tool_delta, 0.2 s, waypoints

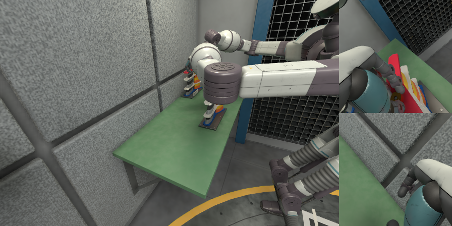R 166 299 1124, 1 100 0, -99 1 12, 31, tips 24 22 136, 24 94 138, 9 54 93. L 279 351 1002, 1 100 1, -66 2 -75, 11, tips 22 -38 153, 36 -70 154, 6 -69 154. Base. Camera 1422, -4 49 87, 100 8 0

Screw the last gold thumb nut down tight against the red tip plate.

R500500500500500500501t500500500i500500500m500500500 L500501500499500499489t499476492i496514495m501514494 B500500500
